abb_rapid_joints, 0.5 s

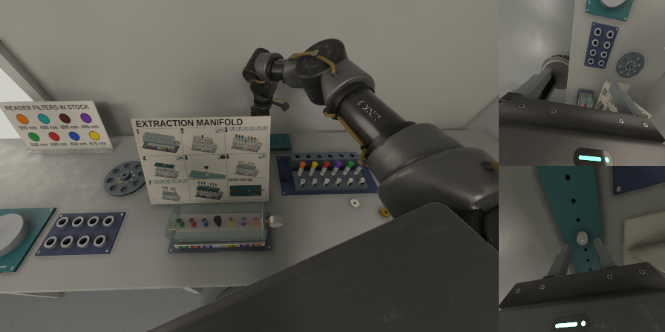R joints 93 14 -128 43 -65 28 54, 680 -298 78, 0 0 -100, -94 34 0, 45. L joints 155 49 -139 112 -83 38 -155, 420 420 380, -1 0 -100, 92 -39 0, 110. Torso joints 779. Base. Head -21 52. Camera 120 -27 628, 57 -22 -79, -36 -93 0
T_ROB_R: MoveAbsJ [93.1,13.7,-127.5,42.7,-65.5,28.3,53.8], vmax, fine, tool0;
T_ROB_R: g_MoveTo 45.5;
T_ROB_L: MoveAbsJ [155.5,48.9,-138.8,112.4,-82.9,37.7,-154.8], vmax, fine, tool0;
T_ROB_L: g_MoveTo 110.0;
Set_torso [778.9];
Set_base [0.0,0.0,0.0];
Set_head [-21.2,51.9];

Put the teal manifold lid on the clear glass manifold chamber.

T_ROB_R: MoveAbsJ [88.2,11.6,-129.2,36.9,-62.3,29.3,52.8], vmax, fine, tool0;
T_ROB_L: MoveAbsJ [155.5,48.9,-138.8,112.5,-82.9,37.7,-154.8], vmax, fine, tool0;
Set_base [0.1,0.0,0.0];
Set_head [-21.1,51.9];
